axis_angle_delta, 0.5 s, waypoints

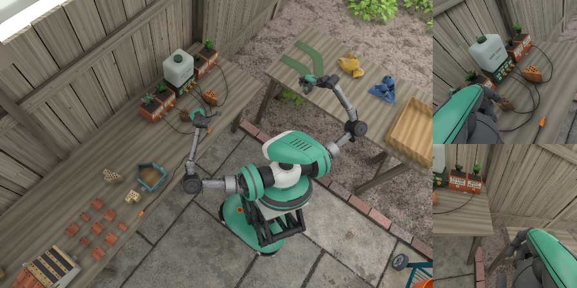R 511 -296 310, 0 23 -97, 100 0 0, 17, tips 17 24 106, 17 70 108, 6 43 75, -10 40 66, -22 39 59. L 492 333 293, -1 -23 -97, -100 -2 1, 63, tips 15 7 124, 15 -99 125, 6 -44 74, -10 -40 67, -21 -39 60. Base. Camera -233 632 1678, 37 -21 -91, -34 -94 8

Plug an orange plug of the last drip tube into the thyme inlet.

right position: 0.0 0.0 0.0; gripper: 1.8; thumb: 0.0 0.0 0.0; index: 0.1 0.1 0.0; middle: 0.0 0.0 0.0; ring: 0.0 0.0 -0.1; little: 0.0 0.0 0.0
left position: 2.0 -2.4 -10.7; rotation: 0.00 0.01 1.00 13.2; gripper: 3.1; thumb: 0.0 -2.2 -1.7; index: 0.1 2.5 -1.8; middle: 0.0 0.0 0.0; ring: 0.0 0.0 0.0; little: 0.0 0.0 0.0
base: 0.0 0.0 0.0
